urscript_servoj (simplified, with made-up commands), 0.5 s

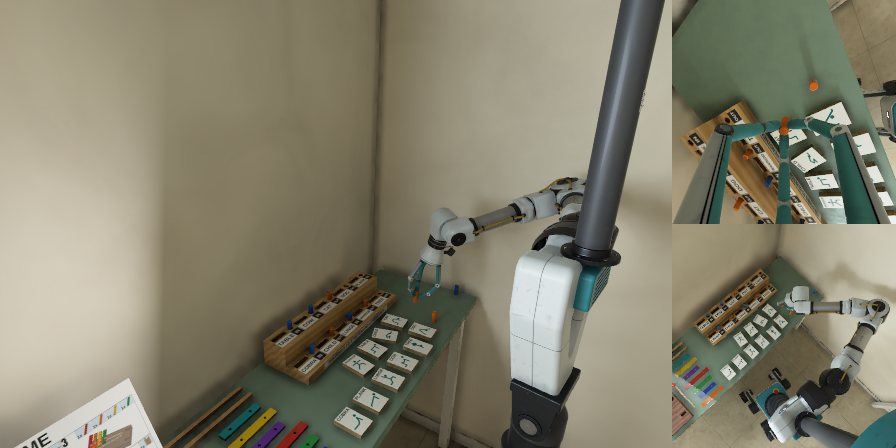R joints 95 76 -115 124 67 -62 -74, 520 -360 111, 26 4 -96, -61 78 -13, 11, tips 0 -12 199, 11 6 199, -10 6 199. Torso joints 390. Base. Camera -147 762 847, 64 -68 -35, -73 -68 0
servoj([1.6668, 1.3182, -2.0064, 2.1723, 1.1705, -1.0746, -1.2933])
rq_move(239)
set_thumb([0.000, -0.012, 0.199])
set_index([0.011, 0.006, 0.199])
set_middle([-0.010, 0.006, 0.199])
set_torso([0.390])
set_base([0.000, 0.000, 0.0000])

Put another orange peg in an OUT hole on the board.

servoj([1.6689, 0.9588, -1.9266, 1.7849, 1.3894, -1.1017, -1.3728])
rq_move(255)
set_thumb([0.000, -0.002, 0.196])
set_index([-0.003, -0.002, 0.194])
set_middle([0.004, -0.002, 0.194])
set_torso([0.392])
